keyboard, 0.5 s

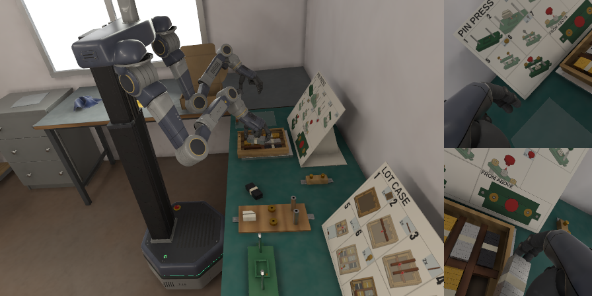R 75 676 1049, -2 99 12, 95 6 -29, 74, tips 15 3 124, 24 92 126, 6 92 125, -10 43 56, -22 42 50. L 80 601 1380, 4 100 -2, -95 5 30, 83, tips 15 2 124, 24 -96 126, 6 -96 125, -10 -40 66, -22 -39 60. Base. Camera 782, -7 56 82, 99 12 0

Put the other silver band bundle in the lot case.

R> a15 f47 w28 i2 q13 x15 L> x1
